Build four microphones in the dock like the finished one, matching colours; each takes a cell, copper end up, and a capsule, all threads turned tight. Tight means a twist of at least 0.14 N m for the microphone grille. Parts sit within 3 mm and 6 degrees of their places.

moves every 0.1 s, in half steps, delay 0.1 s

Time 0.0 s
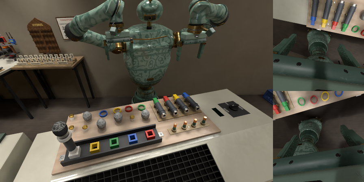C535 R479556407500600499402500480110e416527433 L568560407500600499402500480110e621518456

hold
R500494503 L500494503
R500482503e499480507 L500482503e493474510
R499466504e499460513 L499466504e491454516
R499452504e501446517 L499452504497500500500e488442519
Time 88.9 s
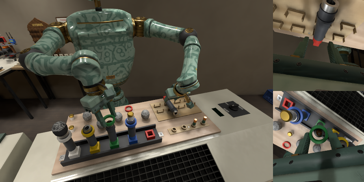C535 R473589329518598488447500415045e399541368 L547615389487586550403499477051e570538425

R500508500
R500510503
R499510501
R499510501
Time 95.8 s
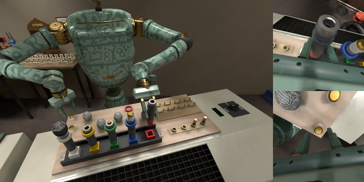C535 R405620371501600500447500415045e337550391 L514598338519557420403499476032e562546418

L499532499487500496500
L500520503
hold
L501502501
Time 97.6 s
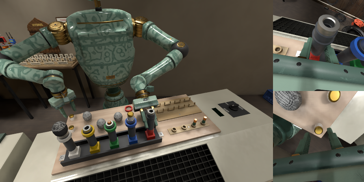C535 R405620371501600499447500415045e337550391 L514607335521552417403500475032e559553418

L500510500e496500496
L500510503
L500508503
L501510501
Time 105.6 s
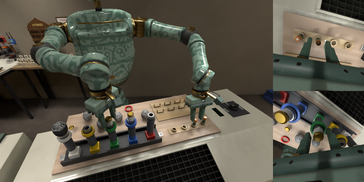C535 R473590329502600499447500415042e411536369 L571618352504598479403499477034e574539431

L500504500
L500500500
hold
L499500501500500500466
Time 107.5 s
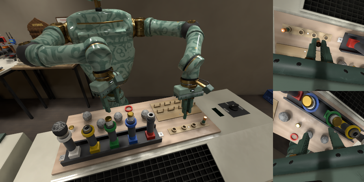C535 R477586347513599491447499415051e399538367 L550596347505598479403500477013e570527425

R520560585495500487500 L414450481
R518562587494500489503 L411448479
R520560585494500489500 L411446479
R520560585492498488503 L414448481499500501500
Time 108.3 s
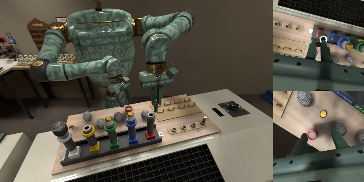C535 R486612382529594482447500415061e401559373 L515577339504598478403499477013e553516410

R506552529 L496514499
R502534513499500499503 L497506500
R500518503
L499500501
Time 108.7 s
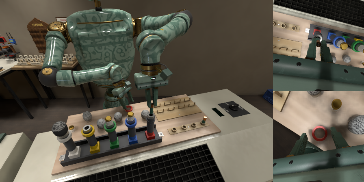C535 R487623388532593480447500415064e401565376 L514579339504598478403499477013e553517409

hold
R500500500
hold
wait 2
L499504501
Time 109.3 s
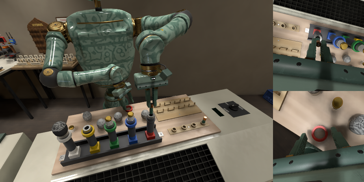C535 R487623388532593480447500415064e401565376 L514579339504598478403499477013e553517409

L499508501
L499512501
L500512500
L500510500499502501500
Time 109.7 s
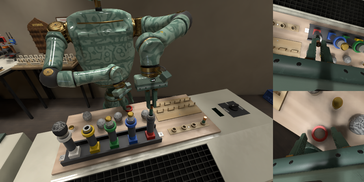C535 R487623387532593480447500415064e401565376 L513581339504598478403499477013e553518409

L500510500
L499510501
L500510503
L499510501
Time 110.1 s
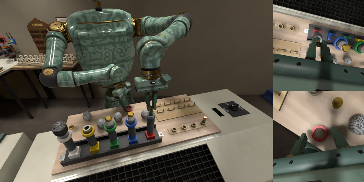C535 R487623387532593480447500415064e401565376 L513583339503597478403498478013e553520409

L500510500
L500512500
L500512503
L500510503
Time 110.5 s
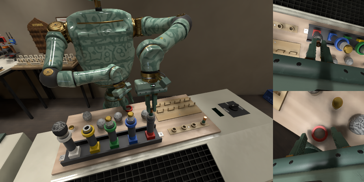C535 R487623387532593480447500415064e401565376 L513586339503597478403498478013e553521409

L500508500
L500510500
L499512501
L499512501
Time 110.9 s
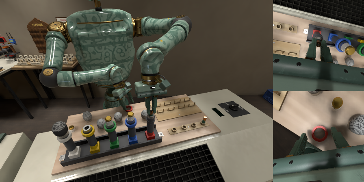C535 R487623387532593480447500415064e401565376 L513589339503597478403498478013e553523409

L499510501
L501510501
L501510501
L499510501
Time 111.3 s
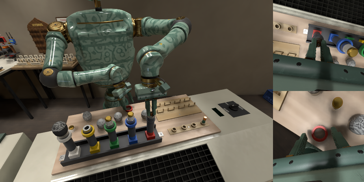C535 R487623388532593480447500415064e401565376 L514591339503597478403498478013e553524409

L500498500
L500498500
hold
L499500501
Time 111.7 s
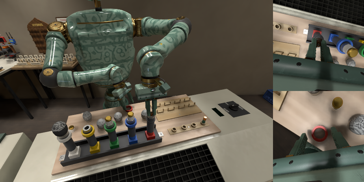C535 R487623387532593480447500415064e401565376 L514591338503597478403498478013e553524409

hold
hold
R500512500 L499500501500500500518
R500524500
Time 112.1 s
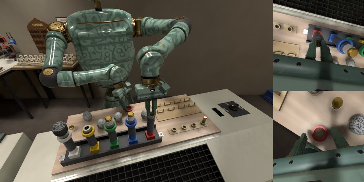C535 R487624387532593480447500415064e401566376 L513591339503597478403498478013e553524409

R499526501
R499524501
R500516500
hold
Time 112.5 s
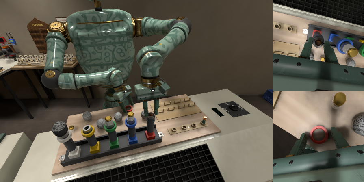C535 R487629387532593480447500415064e401568378 L513591339503597478403498478031e553524409

hold
R499500501500500500460
R499500501500500500460
R499500501500500500460
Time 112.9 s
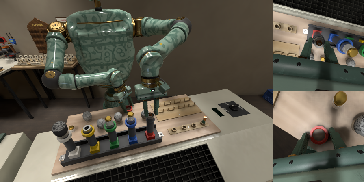C535 R487629387532593480447500415045e401569378 L513591339503597478403498478031e553524409

R500500500500500500490
R500500500500500500490
R500500500500500500490
hold
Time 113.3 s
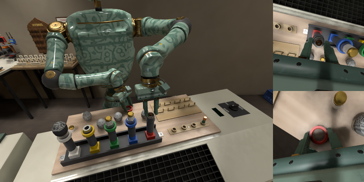C535 R487629387532593480447500415045e401569378 L513591339503597478403498478031e553524409

hold
hold
hold
hold
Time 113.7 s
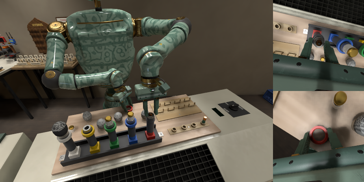C535 R487629387532593480447500415045e401569378 L513591339503597478403498478031e553524409

hold
hold
hold
hold
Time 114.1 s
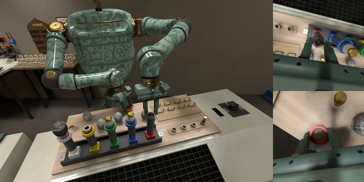C535 R487629387532593480447500415045e401569378 L513591339503597478403498478031e553524409

R500488503 L500484500
R500472500 L506472503
R504446493 L530474509496502499500
R512428481 L560488514494506497500
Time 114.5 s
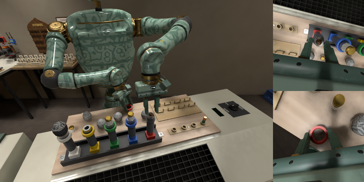C535 R487623387532592480447500415045e401565376 L516587339503597477402498478031e555522410

R526428459 L584508520493508499500
R538436437 L599524525493510499500
R542440427 L605532525493510499500
R542440427 L603530524491510498503
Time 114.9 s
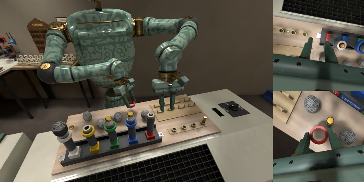C535 R494609375532593480447500415045e405556373 L536590344503596471401498485031e568526422

R542440424 L602530525490510499500
R543440426 L603530526490510499500
R543440426 L603530526493510499500
R543440426 L603528524491510498500e528514555
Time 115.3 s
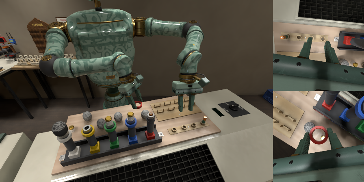C535 R504596359532593480447500415045e413548372 L558597349501594465400498493034e577532436

R542440424 L602530525491510498500
R540442426 L599532525491510498500
R541458429 L589540521493510499500
R535480440 L572548516493508499500
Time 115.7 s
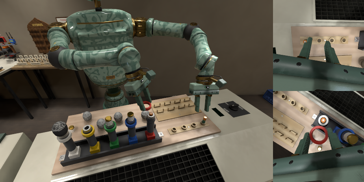C535 R513585342532593481447500415045e426540376 L581606354499591459400499501034e581536446

R521502462 L543544512
R506516484 L516532506496502499500
R497516497 L500516500
R497510500 L497506500
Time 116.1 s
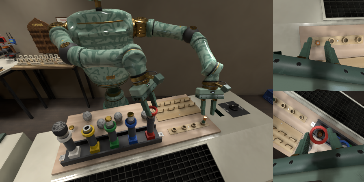C535 R515587338532593480447500415045e431540379 L584612355498590456400500503034e581539447

hold
hold
hold
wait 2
L500500500
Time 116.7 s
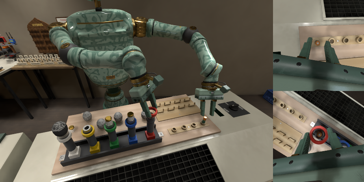C535 R515588338532593480447500415045e431540379 L584612355499590456400500503034e581539447

hold
R499502501
R497504500
R497508500
R500510500
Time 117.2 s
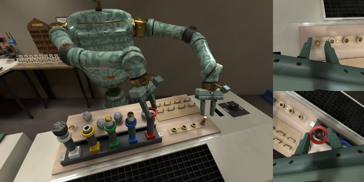C535 R515589338532593480447500415045e431541379 L584612355498590456400500503034e581539447

R500512500
R499510501
R499510501
R499510501
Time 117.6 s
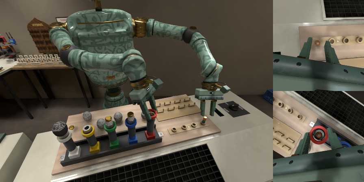C535 R515591338532593480447500415045e431542379 L584612355498590456400500503034e581539447

R499512501
R500510500
R500510500
R500510503
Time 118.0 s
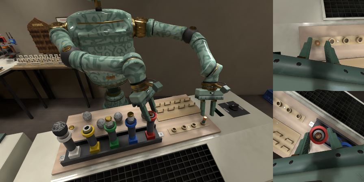C535 R515594338532593480447500415045e432543380 L584612355499590456400500503034e581539447

R500510503
R499510501
R499510501
R500510500
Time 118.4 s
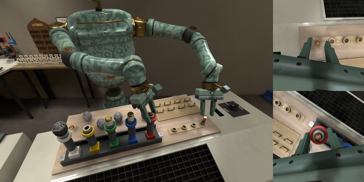C535 R515596338532593480447500415045e432545380 L584612355499590456400500503034e581539447

R500510500
hold
R500498500
hold
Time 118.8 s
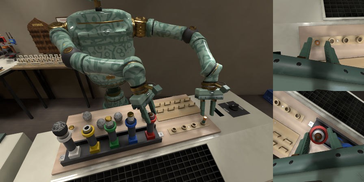C535 R515597338532593479447499415045e432545380 L584612355499590456400500503034e581539447

hold
hold
hold
hold
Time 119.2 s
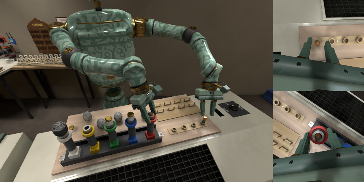C535 R515597338532593480447500415045e432545380 L584612355499590456400500503034e581539447

R499500501500500500519 L500510500
L499520499
L497524500
R500498500 L499522501
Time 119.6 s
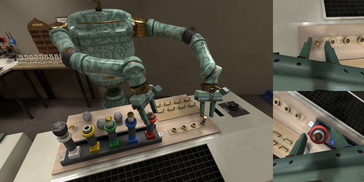C535 R515597338532593480447500415064e432545380 L584616354499590456400500503034e580541446

L499514501
L500506500
hold
L499500501
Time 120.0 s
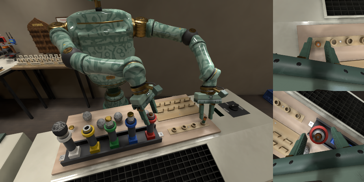C535 R515597338532593480447500415064e432545380 L584618354498590456400500503034e580542446

L499500501500500500466
hold
hold
hold
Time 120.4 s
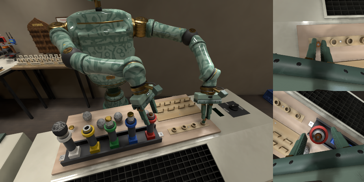C535 R515597338532593480447500415064e432545380 L584618354498590456400500503013e580542446

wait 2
R499486501 L500484500
R499468501 L499468501
R499440501501500501500 L494442503
R496418502502500504500 L485426505
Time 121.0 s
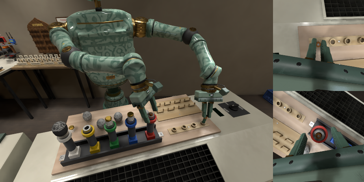C535 R515590338531593480447500415064e432542379 L584612355499590456400500503013e581540447

R478412510503500506500 L452434511
R456428519505498507500 L417458517
R425472526506500508500 L398472520
R405514533505500510500 L393478522e501484501
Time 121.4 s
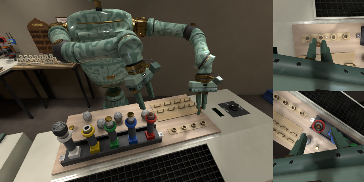C535 R506576342527595483447500415064e423536374 L569601358499590456400500503013e583535451

R400538539505500510500 L396480522
R400542541508500510500 L396478522
R399544540508500510500 L396478522
R398544537506500508500 L395478520
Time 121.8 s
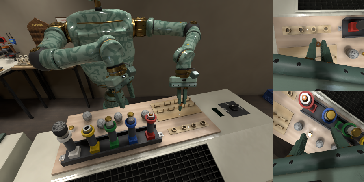C535 R483585351521597486447499415064e403542368 L544596363499590456400500503013e582533449

R395546535508500510500 L392478515
R395546529508500510497 L394476506
R395546523508500510500 L395476499
R396546516508500510493 L395476494e461482424
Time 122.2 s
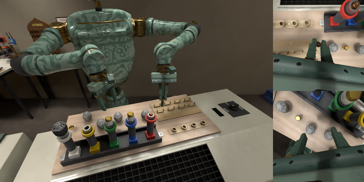C535 R464593355516598489447499415064e383546368 L525592364499590457400500503013e578532437

R394548509508500510500 L395476485e451478417
R395548502508500510489 L397476476e441482416
R396548495506500511500 L401476469e435482419
R398546491506500511495 L403476463499500501500e428480424
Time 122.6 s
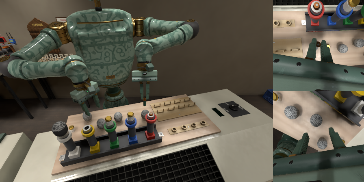C535 R442603355510599493447499415053e366550373 L503587360499590457400500503013e565527419

R399546486508500510500 L406478455
R402544483506500508497 L408476446
R407546486506500508500 L414476443
R419544488505500507500 L415476439
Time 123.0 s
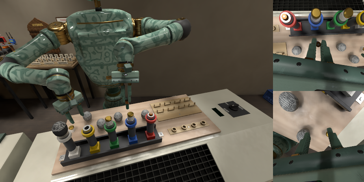C535 R421613352503600498447500415045e352552380 L483583349499590457400500503013e548524405

R449536494503500506500 L419478437
R476528497 L419478434
R494518500 L419478434
R500508500 L421478436
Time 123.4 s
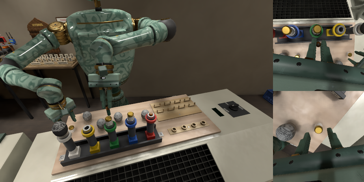C535 R414620351501600500447500415045e349554382 L466578335498590457400499503013e528523397

L426480438
L434486445
L457502464
L481514482
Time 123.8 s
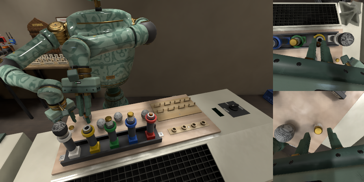C535 R414620351501600499447500415045e349554382 L452576324498590457400499503013e509525394

L498514493
L501506499
hold
hold
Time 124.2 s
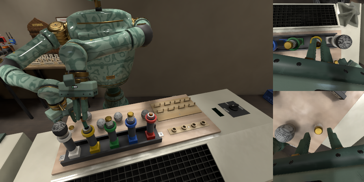C535 R414620351501600499447500415045e349554382 L451578323498590457400499503013e507527394

hold
L503500500
hold
L500504503
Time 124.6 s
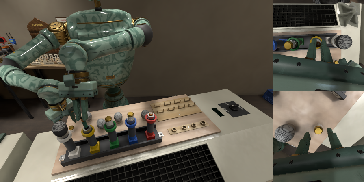C535 R414620351501600499447500415045e349554382 L451578323498590457400499503013e508527394

L500508503499500499500
L500510503
L500510503
L500510503
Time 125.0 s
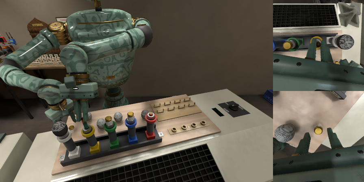C535 R414620351501600499447500415045e349554382 L451580323499590456400500503013e508528394

L500510503
L500512500
L500512500
L499510501
